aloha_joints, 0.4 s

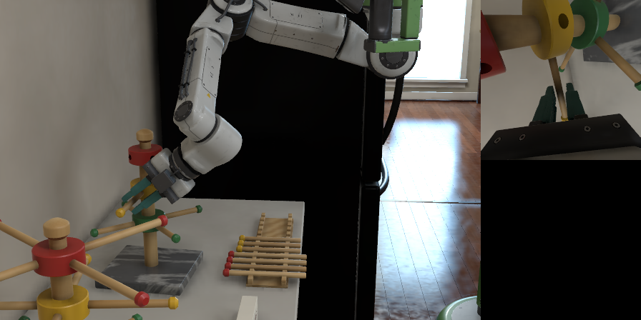R joints 13 107 -125 95 -127 74 -148, 925 112 205, 72 -33 -61, -55 26 -79, 22. Torso joints 452. Base. Camera 1018 1440 671, -22 -93 -28, -97 23 -1
[0.225, 1.874, -2.174, 1.666, -2.225, 1.290, -2.581, 0.23, 0.452, 0.000, 0.000, 0.000]

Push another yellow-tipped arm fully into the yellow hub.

[0.225, 1.913, -2.154, 1.730, -2.193, 1.328, -2.555, 0.23, 0.452, 0.000, 0.000, -0.001]
